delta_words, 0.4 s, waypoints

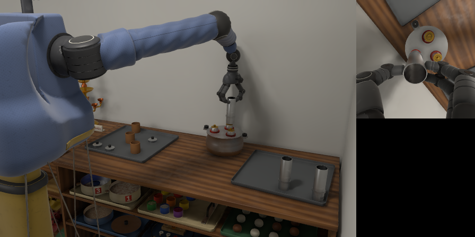R 297 546 1880, 0 100 0, -89 0 -45, 40, tips 0 -34 159, 15 28 159, -15 27 160. Base. Camera 823, 0 32 95, 100 1 0

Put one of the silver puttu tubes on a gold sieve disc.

R left 3 down 5 away 3 close 14t500506498i500495498m500496498 B500500500
